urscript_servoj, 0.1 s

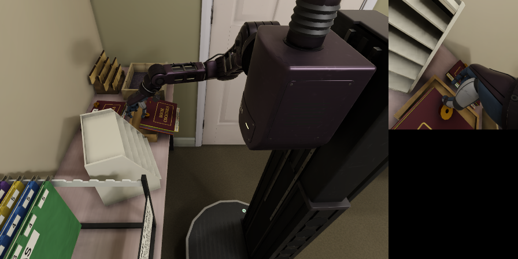R joints -2 49 -5 106 40 -58 16, 446 -326 847, 0 1 -100, 100 4 0, 19, tips 16 19 104, 13 65 105, 6 36 62, -8 34 56, -18 33 50. Torso joints 717. Base. Camera 269 383 1466, -6 -71 -70, -100 5 3
servoj([-0.0378, 0.8621, -0.0959, 1.8477, 0.6991, -1.0117, 0.2729])
rq_move(194)
set_thumb([0.016, 0.019, 0.104])
set_index([0.013, 0.065, 0.105])
set_middle([0.006, 0.036, 0.062])
set_ring([-0.008, 0.034, 0.056])
set_little([-0.018, 0.033, 0.050])
set_torso([0.717])
set_base([0.000, 0.000, 0.0000])

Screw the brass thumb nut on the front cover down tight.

servoj([-0.0918, 0.8863, -0.0714, 1.8592, 0.7206, -0.9798, 0.2533])
rq_move(166)
set_thumb([-0.004, 0.010, 0.103])
set_base([0.000, 0.000, -0.0006])
